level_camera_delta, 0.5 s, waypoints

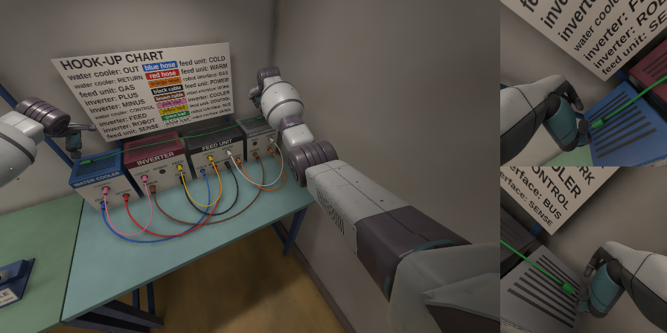R 56 464 936, 23 95 21, -45 -9 89, 12, tips 24 35 133, 26 81 136, 9 54 93. L -691 462 561, -30 95 -7, 49 9 -87, 12, tips 24 -35 133, 26 -81 135, 8 -54 92. Base. Camera 736, 0 69 72, 100 0 0

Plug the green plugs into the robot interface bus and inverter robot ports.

R488543491500496500501t500500500i501501499m500501501 L508543501500512500499t500500500i500500500m500500500 B500500500
